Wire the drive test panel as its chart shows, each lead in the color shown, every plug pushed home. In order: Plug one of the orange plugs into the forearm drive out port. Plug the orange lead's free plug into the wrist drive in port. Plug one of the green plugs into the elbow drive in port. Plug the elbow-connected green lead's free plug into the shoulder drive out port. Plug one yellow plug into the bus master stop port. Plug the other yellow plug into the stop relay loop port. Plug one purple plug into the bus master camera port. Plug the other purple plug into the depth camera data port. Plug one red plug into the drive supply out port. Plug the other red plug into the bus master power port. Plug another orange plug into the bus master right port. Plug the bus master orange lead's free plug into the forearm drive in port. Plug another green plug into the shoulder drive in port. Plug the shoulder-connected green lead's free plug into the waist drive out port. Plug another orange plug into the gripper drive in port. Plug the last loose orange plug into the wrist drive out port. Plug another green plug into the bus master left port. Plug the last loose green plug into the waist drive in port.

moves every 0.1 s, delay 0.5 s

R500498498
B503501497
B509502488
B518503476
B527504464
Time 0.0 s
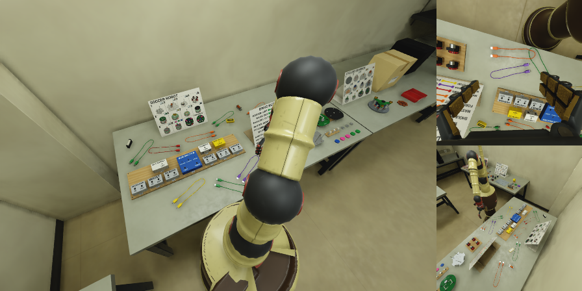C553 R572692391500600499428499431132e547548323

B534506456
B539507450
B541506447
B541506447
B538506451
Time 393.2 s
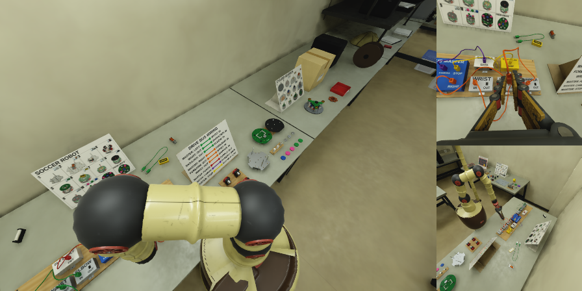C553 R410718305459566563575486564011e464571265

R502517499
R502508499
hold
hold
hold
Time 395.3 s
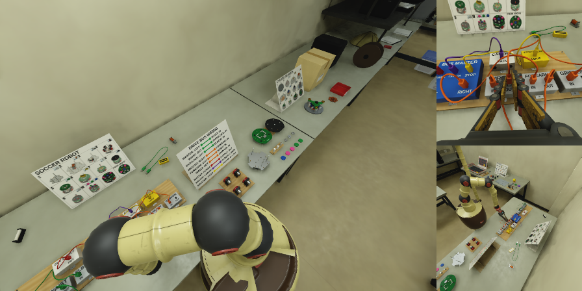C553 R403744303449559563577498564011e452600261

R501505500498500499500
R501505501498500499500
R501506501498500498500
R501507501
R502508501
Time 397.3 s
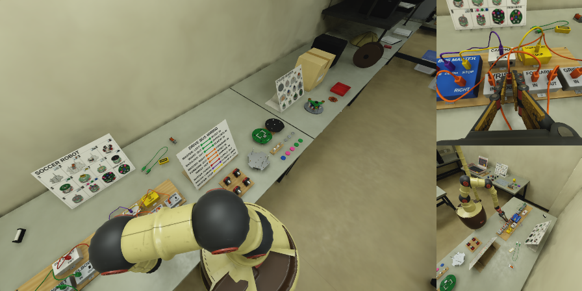C553 R402748302450561561577498564011e453602262

R502496499
R507489494
R512480487
R516468482498503500500
R518457482496506500500
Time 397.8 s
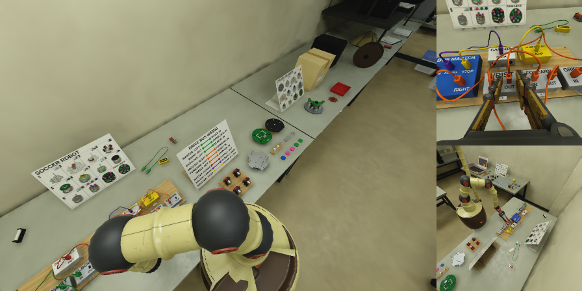C553 R403748303451562561577498564031e453602263

R513447492493510499500
R506444505491515498500
R492451521489518499500
R480463533488520499500
R471476540487521499500
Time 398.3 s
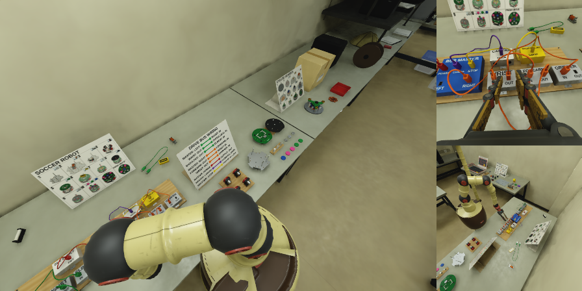C553 R410733296454564561580500560031e460589258

R467484540487521500500
R467491539487521501500
R468494538486520502500
R470496540486520503500
R471497541486520503500
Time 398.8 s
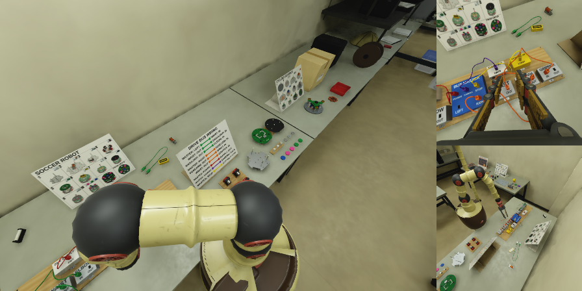C553 R401714309475578557595509529031e464566270

R475497543485519504500
R479498546484519505500
R486498549484518506500
R491498550484517506500
R498497552483516506500
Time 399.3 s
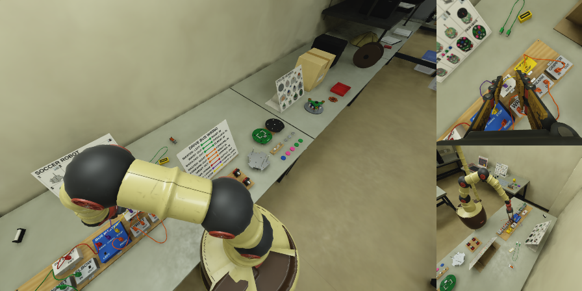C553 R386713327490590543599514494031e454566287

R504498553482514506500
R510499554481513507500
R514500554481512507500
R516502554481511507500
R516507553481510506500
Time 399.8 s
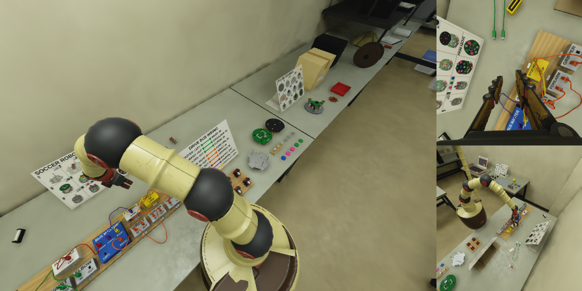C553 R378713352493598518590514458031e452570309

R514518551481508505500
R511529547482507505500
R507542536483506504500
R503549524484506503500
R500552513486505503500
